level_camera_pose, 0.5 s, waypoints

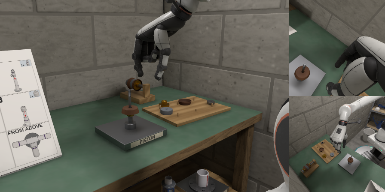R 14 156 794, -9 99 -10, -76 0 65, 30, tips 22 31 176, 22 102 178, 9 62 105, -14 57 94, -30 56 84. Base. Camera 1095, 0 28 96, 100 1 0
R504539448491599490424500565030t500500500i500500500m500500500r500500500l500500500 B500500500

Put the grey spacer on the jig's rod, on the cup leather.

R518551465495599487406499535030t500499500
